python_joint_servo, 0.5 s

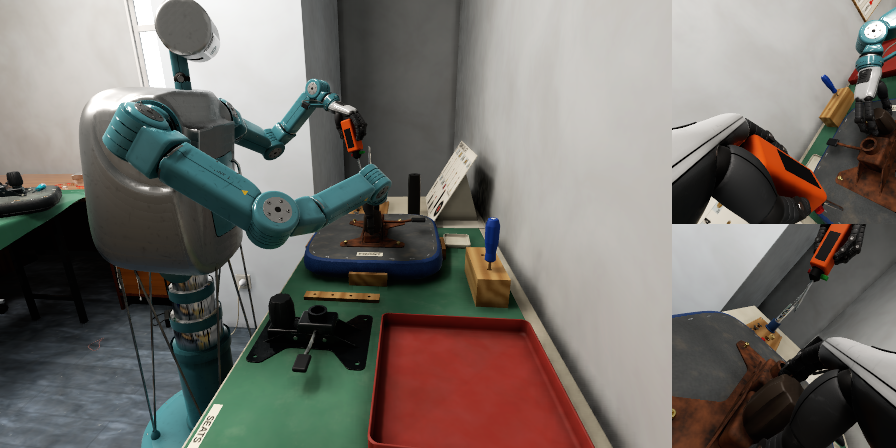R joints 59 8 -53 71 81 -56 -46, 527 90 137, 4 33 -94, 12 93 34, 76, tips 15 1 124, 24 92 126, 6 92 125. L joints 35 60 8 113 85 -83 -9, 475 353 344, 20 -15 -97, -80 55 -25, 36, tips 15 -22 124, 21 -72 126, 4 -73 125. Torso joints 298. Base. Camera 481 -987 492, -5 95 -32, 100 4 -5
right.servo_j([1.023, 0.137, -0.928, 1.235, 1.410, -0.975, -0.798])
right.gripper.move(0.076)
right.move_thumb(0.015, 0.001, 0.124)
right.move_index(0.024, 0.092, 0.126)
right.move_middle(0.006, 0.092, 0.125)
left.servo_j([0.605, 1.050, 0.147, 1.980, 1.481, -1.448, -0.148])
left.gripper.move(0.036)
left.move_thumb(0.015, -0.022, 0.124)
left.move_index(0.021, -0.072, 0.126)
left.move_middle(0.004, -0.073, 0.125)
torso.move(0.298)
base.move(0.000, 0.000, 0.000)

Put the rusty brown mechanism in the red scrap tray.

right.servo_j([1.017, 0.135, -0.929, 1.229, 1.409, -0.969, -0.807])
right.gripper.move(0.066)
right.move_thumb(0.015, 0.007, 0.124)
right.move_index(0.024, 0.088, 0.126)
right.move_middle(0.006, 0.087, 0.125)
left.servo_j([0.607, 1.051, 0.147, 1.980, 1.482, -1.449, -0.147])
left.gripper.move(0.021)
left.move_thumb(0.019, -0.052, 0.115)
left.move_index(0.020, -0.050, 0.119)
left.move_middle(0.003, -0.066, 0.123)
base.move(0.000, 0.000, -0.001)
